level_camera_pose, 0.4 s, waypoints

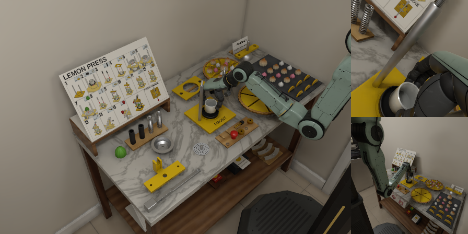R 157 1035 1112, 0 100 0, -81 0 59, 50, tips 20 22 149, 31 91 150, 8 90 150, -13 52 67. Base. Camera 1116, -1 71 70, 100 1 0
R539759528500600500419500559050t500500500i500500500m500500500r500500500 B500500500

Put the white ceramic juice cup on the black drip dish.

R539759528500600500419500559035t501518497i499490498m500491498
